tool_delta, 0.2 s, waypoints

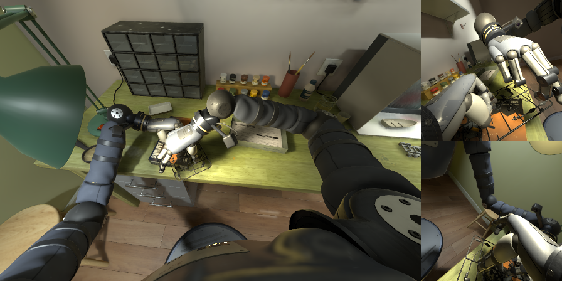R -98 389 215, -18 98 -12, -90 -22 -37, 82, tips 15 -7 124, 21 102 125, 5 78 121, -10 40 66, -21 39 60. L -99 410 306, 51 81 -28, -85 43 -30, 0, tips 21 -44 80, 17 -47 124, 6 -43 74, -10 -40 66, -22 -39 60. Camera 468, 0 78 62, 100 0 0

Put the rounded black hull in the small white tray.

R500500500500500500489t500495499i495504499m501465459r500500500l500500500 L500500500t500500500i500500500m500500500r500501501l500500500
